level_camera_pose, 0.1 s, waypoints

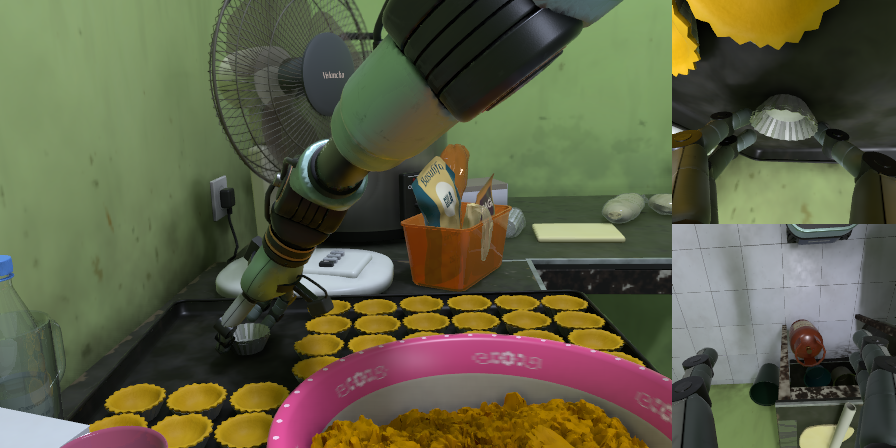R 889 177 769, 0 100 0, -99 0 15, 126, tips 0 -75 146, 12 74 147, -12 74 147. L -135 308 759, -45 81 38, -53 10 -84, 55, tips 0 36 145, 12 -37 146, -12 -35 147. Camera 1158, -1 22 97, 100 5 0
R722544442500600500401500515126t500500500i500500500m500500500 L466577440455581538447510416055t500500500i500500500m500500500

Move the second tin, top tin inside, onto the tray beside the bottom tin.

L466574438455581538447510416052t500498499i500503500
